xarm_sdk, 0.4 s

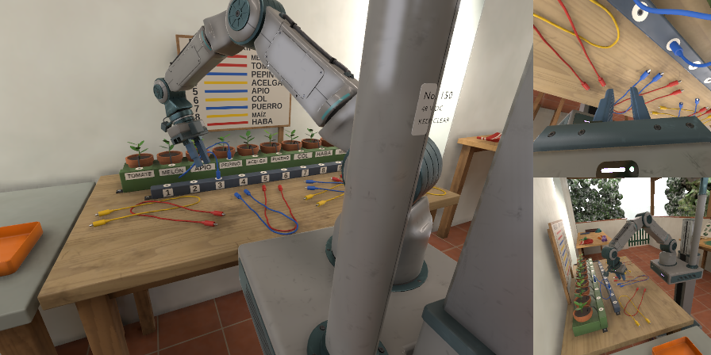R 531 243 130, -31 -31 -90, 70 -71 0, 25. Base. Camera -228 299 367, 88 -30 -36, -32 -95 1
arm.set_servo_cartesian([531.1, 243.1, 130.1, -179.9, 26.1, 44.8])
arm.set_gripper_position(191)
base.move(0.0, 0.0, 0.0)

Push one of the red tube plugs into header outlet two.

arm.set_servo_cartesian([513.2, 261.2, 82.0, -179.9, 44.4, 55.3])
base.move(-0.1, 0.0, 0.0)
